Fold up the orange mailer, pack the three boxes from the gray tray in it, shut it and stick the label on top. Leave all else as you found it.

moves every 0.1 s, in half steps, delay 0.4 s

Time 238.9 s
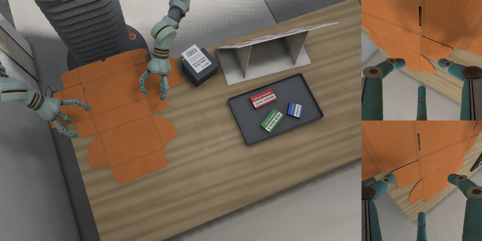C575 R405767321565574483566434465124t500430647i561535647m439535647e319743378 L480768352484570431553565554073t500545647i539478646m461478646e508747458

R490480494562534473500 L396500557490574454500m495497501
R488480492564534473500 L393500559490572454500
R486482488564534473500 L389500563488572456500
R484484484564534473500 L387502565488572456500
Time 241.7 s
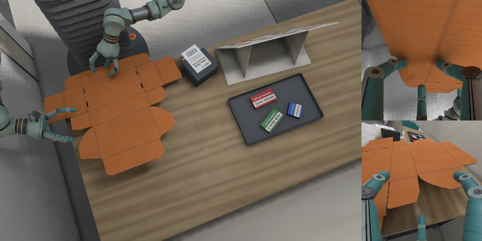C575 R402765310595532501494521402132t500425647i564537647m436537647e323743376 L424785383468581452578494438065t500540646i535479647m465480647e498754452

hold
hold
R536496506502500498500 Lt500503502
R570496509506500498500
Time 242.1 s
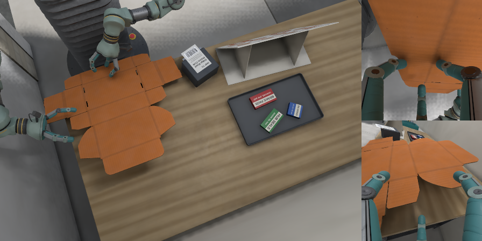C575 R402765310595533501494521402132t500425647i564537647m436537647e323743376 L424785383468581452578494438065t500540646i535479647m465480647e498754452

R600496511508498496500 L502504502
R608494511508498496500 Lt500503501
R610494513508498496500
R602494513 L502500502
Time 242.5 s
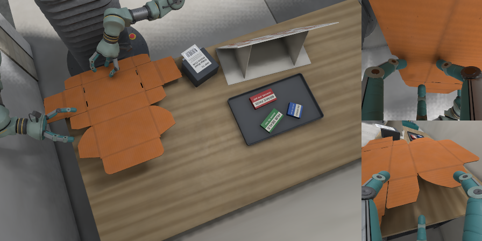C575 R407765311595532501494522403132t500425647i564537647m436537647e326743376 L424785383468581452578494438065t500540647i535479647m465480647e498754452

R574496511504500498500 L502482500t500503500
R542496506 L502462498
L504444490t500503500
L506434482t500500499i500501500
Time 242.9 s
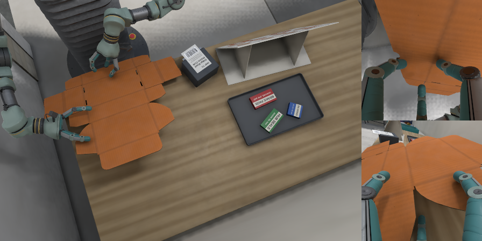C575 R422765312595530504495526404132t500425647i564537647m436537647e338744374 L424786383468581452578494438065t500540647i535479647m465480647e498754452

L508434476t500498499
L512438468502498500500
R498496504 L526458456510488506500e510464462
R500498506498500500500 L544478442520478510500e510466468
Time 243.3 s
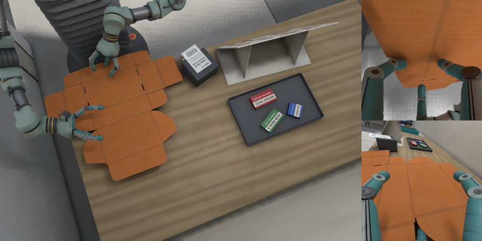C575 R429765313596529504496528404133t500425647i564537647m435537647e341744373 L425779382467582453578495438067t500543647i535479646m465480647e500750448

R500498506496498500500 L557492434526470516500
R502498508 L561498431530466516500
R502498508496498500500 L563500431530464518500
R500498508496500500500m500501500 L561504433528464516500
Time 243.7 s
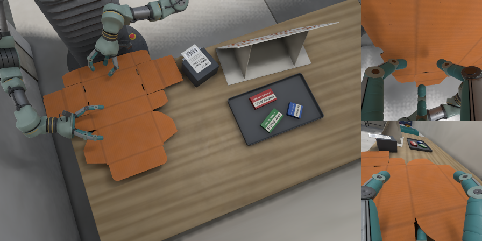C575 R429764313596529504496528404133t500425647i564537647m435537647e341744374 L428772376468583454580498440065t500541646i535480646m465480647e502744441

R500496506496500500500 L550524446524470514500
Rm501500500 L538542460518478510500
Rm501500500 L522548478
L510546492
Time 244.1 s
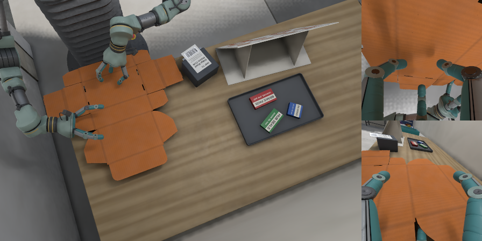C575 R430765314596529504497526403133t500425647i564537647m435537647e341744374 L438772365468587462589515457065t500541646i535480646m465480647e503738437

L504540500
L502538502t500501501
Rm503499501 L500530504e486522508
Lt500502501i502501501
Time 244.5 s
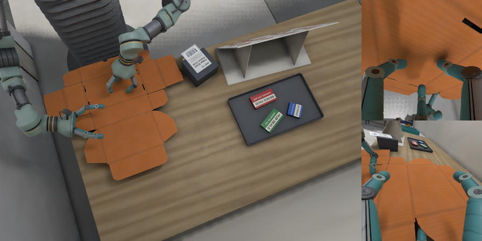C575 R430765314596529504497525403133t500426647i564537647m435538646e340745374 L444778359467588467592524470064t500540646i535480646m465480647e502739436

Rm506498502
Rm507497502
Lt500504502i503503501
Rm508497503 Lt500505502
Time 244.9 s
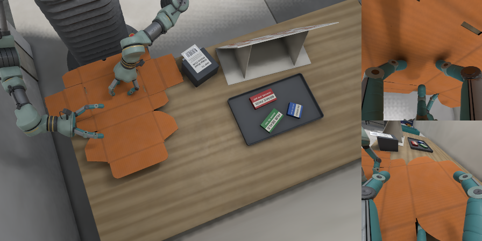C575 R429765314596529504497525403136t500425647i564537647m432539645e341745374 L444781358467588466593523470063t500538646i534478646m465480647e501741437

R502490510490494498500m508497503 Li504504502
R502480528470484494500m509497503 Lt500506502
R498470546452474490500 Li505504502
R490466556440470485500m510496503 Lt500506502i505504501
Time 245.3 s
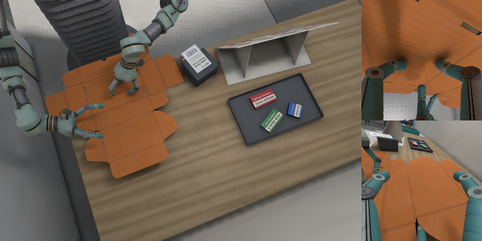C575 R429765314596529504497525403135t500425647i564537647m432538645e341745374 L445781358468588466593522470063t500538646i533478646m465480647e501741437

R479466566434466481500 Li506504501
R469470574428464479500m510495504 Li507504501
R463476580420462479500m511495504
R459486582416460479500 Li508504501
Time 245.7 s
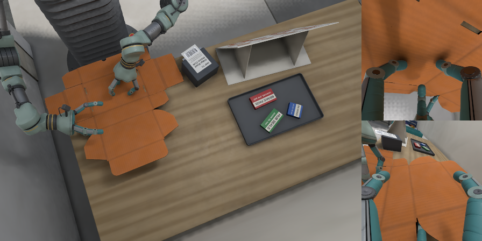C575 R429762318596527508506509401135t500425647i564537647m433539645e339747376 L445781358468588466593522470063t500540646i533479647m465480647e501741437

R459496582414462481500m512497503
R459506580414464479500 Lt500505501i509503501
R463514574418468481500m512500502e484536548 Li510503501
R465522564426472481500m510501502
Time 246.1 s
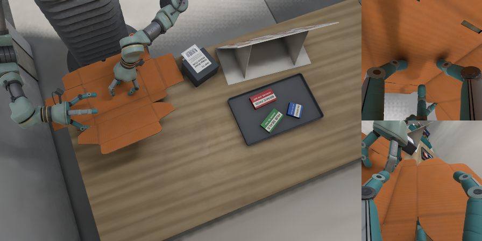C575 R423758329596521516523468408133t500425647i564537647m433536646e332752382 L445781358469588465593522471063t500540647i532480647m465480647e501741437

R474528548430480491500m506501501 Li511503501
R486530528432488505500m504501501
R494530514428494517500m502501501
R500530504426500523500m501502500 Lt500505502i512502501
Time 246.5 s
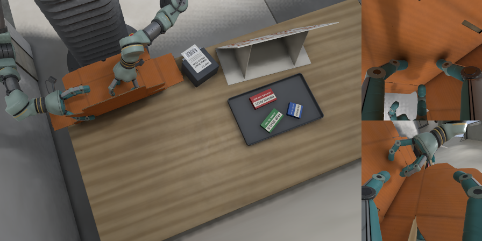C575 R417759342595520524532429437129t500426647i564537647m440535648e328758390 L444781358468588465593522471063t500541646i533480646m465480647e501741437

R502528498424502527500m501502500
R502528492424502529500m501503500e514522530 Li512502501
R500528488424502529500m501503500 Lt500505502i512502501
R498532484424504529500t500497499m501503500 Li513502501
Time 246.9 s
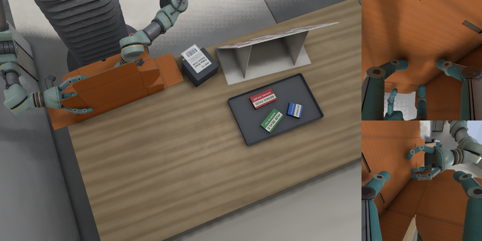C575 R413765346593531521537412470130t500426647i564537647m439535648e327761395 L444781358468588465593522471064t500541646i533480646m465480647e501741437

R494530482428502535500t500492498
R488528480438500545500t500487497m500502499 L498524504
R484522480448498556500t500482496m500502499e510494486
R482518480457496566500t500479495e512482464 Li513502501
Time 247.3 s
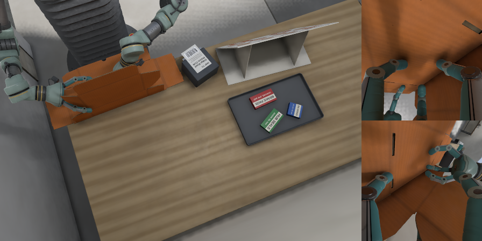C575 R413770344587549503549413506126t500434649i564537647m438536648e329764400 L444781358468588465593522471064t500540647i534480646m465480647e500741437

R482514482463496572500t500477495e518472450
R484508484467496574500t500479495e524466442 Li514501501
R486508488473498562500t500485496 Lt500506501
R492512494482500540500t500501500 L498524506502502502500
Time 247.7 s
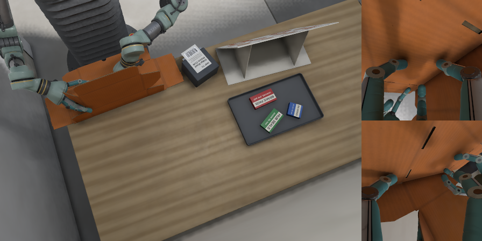C575 R411773340574566483567433533126t500436648i564537647m435538646e330764399 L444781358468588465593522471064t500540647i534480646m465480647e500741437

R498520500t500509503
R502528502t500511503
R502530504t500507502m503502501 Li514501502
R502532504m504502501
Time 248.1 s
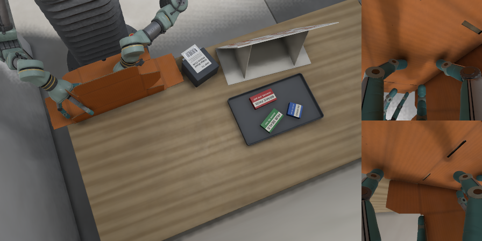C575 R407775337547584471584468543141t500413643i564537647m434537646e333760392 L444781358468588465593522471064t500540647i535480646m465480647e500741436

R504532504500498504500
R504536504m504501501
R504538504 Lt500506501i515500502
hold
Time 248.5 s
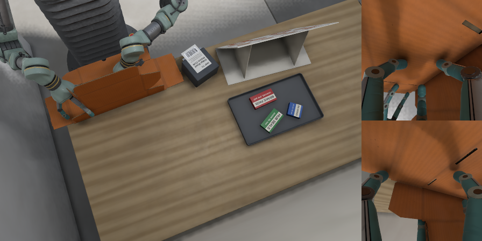C575 R407778336542585469586473543134t500425646i564537647m435538646e333761393 L444781358468588465593522471064t500540647i535480646m465480647e500741437

R506538504
Ri502497500 Lt500505501i516499502
Li516498502
Rt500497500i503496500 Lt500504501
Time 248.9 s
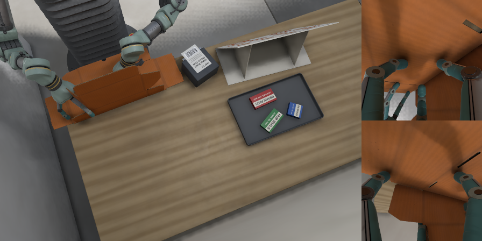C575 R406779336541585468586474544132t500427646i563539646m435538646e333760393 L444781358468588465593522471064t500541647i534481646m465480647e500741436

Ri503495501m503500501 L500518506504498504500
R506536506 L502492514516478518500
Ri503495501 L506464522528456534500i516497502
Rt500496500i504494501m503501501 L518444530536438546500t500503501
Rt500496501 L534430532538430550500t500500501i496499499
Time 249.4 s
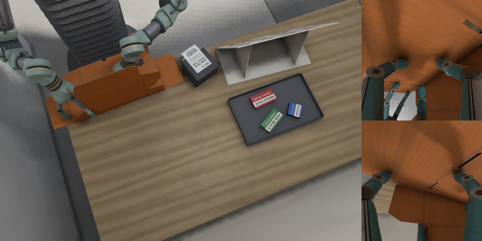C575 R406779336541586469586475544132t500427646i563540646m435538646e334760392 L444781358468588465593523471064t500541647i534481646m465480647e500741436

L548432534538430552500t500497499i488501498
L560438533540430552500t500496499i488501499
Ri504495501 L564440529540428552500i492501499
Rt500496499i504495501 L566442527540428552500
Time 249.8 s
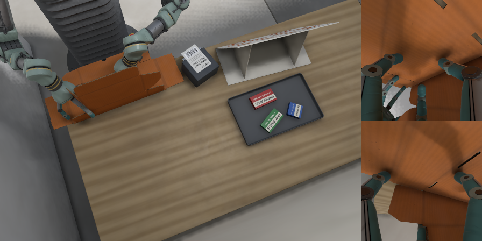C575 R407779336540586469587475543132t500426646i564538646m435537647e334760392 L445776362460586469591541498076t500545648i549479648m465480647e505738439

Rm503503500 L568440523540428552500e549474562
L570440521540430552500
Ri505495500 L572438517540430552500
Rt500496499m502504500 L572438511538430550500
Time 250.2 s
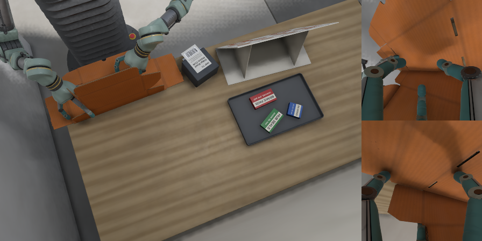C575 R407779336540586469587475543132t500426648i564538647m436536647e334760392 L456764368447578467563562547066t500541647i536480647m465480647e515733449

L572444491534436546500
L570454469528448538500
Rt500496499m502504500 L556468448520466524500
L541484436
